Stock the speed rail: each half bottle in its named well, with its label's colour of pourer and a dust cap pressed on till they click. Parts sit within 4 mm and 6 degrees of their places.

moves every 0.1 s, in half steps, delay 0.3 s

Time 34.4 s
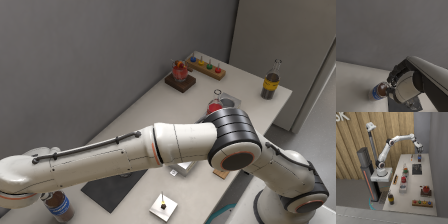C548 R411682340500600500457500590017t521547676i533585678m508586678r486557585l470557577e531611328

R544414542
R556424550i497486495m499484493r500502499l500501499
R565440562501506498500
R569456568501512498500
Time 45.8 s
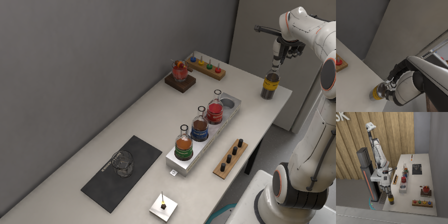C548 R611684479500600500548500588033t521539677i533593678m509593678r486557594l470555585e589590350

R501500498t500504500i500498500m500496500
Rt500506500i500496500m500494500
Rt500506500i500496500m500494500
R498500499t500505500i500495500m500494500
Rt500500499i500495500m500499499
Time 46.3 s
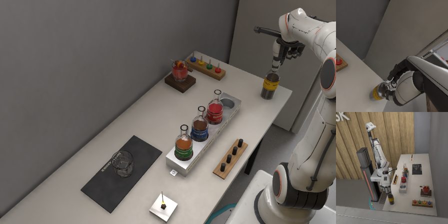C548 R611685479500600500548500588031t521540677i533593678m509592678r486557594l470555585e590590350

Ri500495500
Ri500495500
Ri501500500
Rt501512497i499496498m499494498r500500498l500500498
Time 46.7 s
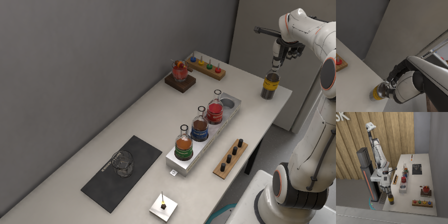C548 R611685479500600500548500588021t521544677i533586678m509587679r486557594l470555585e590590350

Rt502521494i498492496m499490496r500500496l501500496
R499496497t502522494i498491497m499490496r500500496
R499492497i498491497m500489496r500500496l501501496
R498482499r500500496l501501496
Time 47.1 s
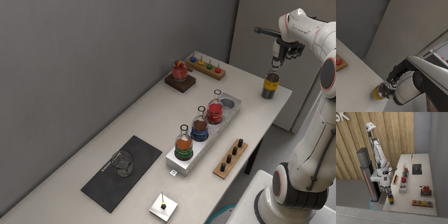C548 R611685479500600500548500588020t521544676i534584678m509587678r486557594l470555584e590590350

R496468499t502522493i498489496m500487495r500500496
R488450493t503525491i498487495m499486493r500501496l500501497
R477436487t503528490i498486495m499485493r500501496l500501497
R461430479r500501496l500501497
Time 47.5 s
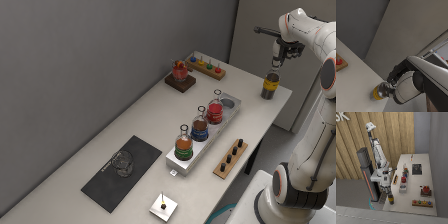C548 R611685479500600500548500588017t521547676i533584677m509587678r486557588l470556579e589590350

R446432472500496500500t503527490r499501496l500501497
R431440466500488500500r499501497
R421452460498480499500
R412466455497476501500r500502499l500501499
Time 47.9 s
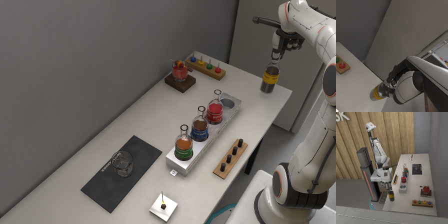C548 R606673476500600500548500588016t521547676i534582677m509587678r486558583l470557575e589589344

R410474454499476502500
R410482454499474502500
R411488457497474501500r499502499
R415494458497476501500
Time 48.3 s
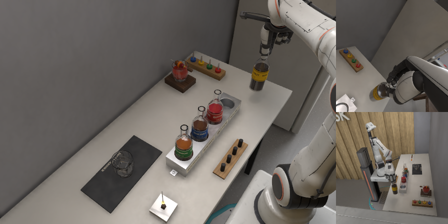C548 R592664469501600501539499592016t521547676i534583677m509587678r486558580l469558573e589589333

R424498462499480502500
R440504467499484504500
R455508477497488503500
R471510485497492501500
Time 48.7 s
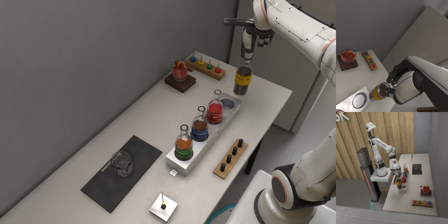C548 R570661459501600501519499598016t521547676i534583677m509587678r485561579l469559572e591590325

R482508491499496502500
R493504495
R498500499
hold
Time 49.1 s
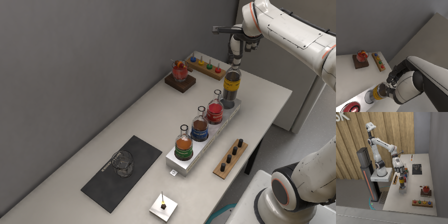C548 R560663454501600500510500600016t521547676i534583677m509587678r485561579l469559572e593590323

hold
hold
hold
hold
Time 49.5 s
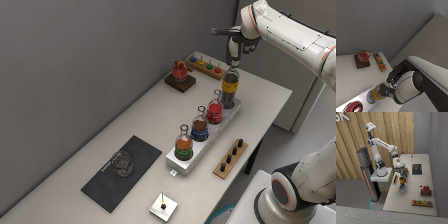C548 R559664453500600500509500600016t521547676i534583677m509587678r485561579l469559572e593590323

hold
R499502497
R499508496
R498522493501500498500
